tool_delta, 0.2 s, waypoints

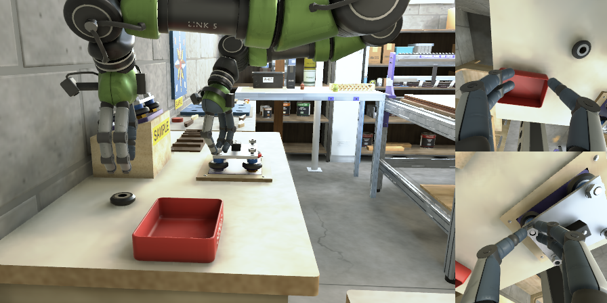R -25 220 939, 0 100 0, 57 0 82, 13, tips 0 -15 145, 12 15 146, -12 15 146. L -167 159 610, 0 100 0, 0 0 100, 54, tips 0 36 145, 12 -35 146, -12 -35 146. Base. Camera 291, 0 24 97, 100 0 0

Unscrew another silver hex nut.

R501500501500500493497t500501500i500501500m500501500 L500500500500500500501t500500500i500500500m500500500 B500500500
